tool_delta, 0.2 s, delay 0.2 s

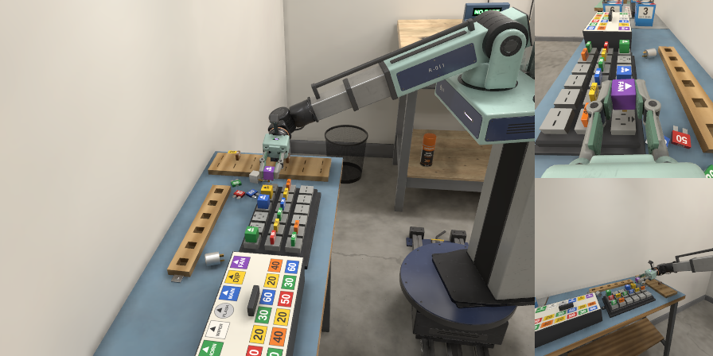R -36 669 1062, -19 19 -96, -98 -5 19, 27. Base. Camera 1588, -3 54 84, 100 6 0

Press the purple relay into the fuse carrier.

R483498498499501506473
